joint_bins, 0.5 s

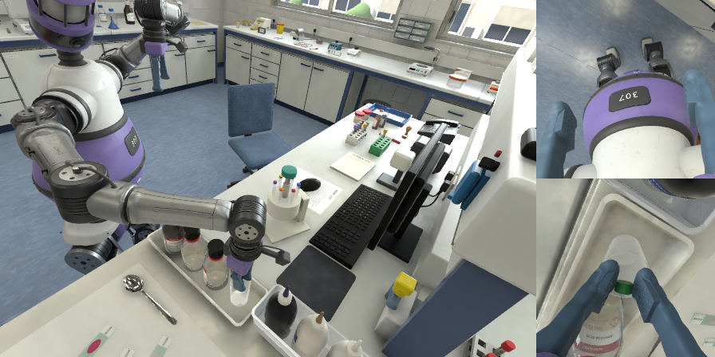R joints 95 54 -98 46 -85 89 -158, 570 -585 1028, 0 0 -100, -50 -86 0, 15. L joints 128 8 -80 93 -51 101 -87, 307 -29 1295, 0 0 -100, 0 -100 0, 100. Torso joints 288. Camera 531 -937 1609, 15 78 -61, 99 -10 11

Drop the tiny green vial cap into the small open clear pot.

137 130 129 135 126 137 133 70 128 128 128 128 128 128 128 255 128
